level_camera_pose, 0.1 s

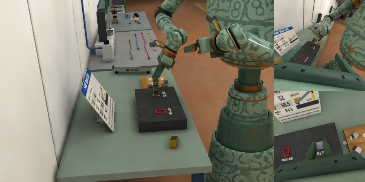R 53 537 1432, -50 87 -2, -5 0 100, 22. L 210 314 1120, -27 34 90, 95 -3 30, 110. Base. Camera 674, -2 39 92, 100 6 0
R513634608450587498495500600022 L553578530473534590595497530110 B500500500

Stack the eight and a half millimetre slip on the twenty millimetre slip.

R513636608450587498495500600015
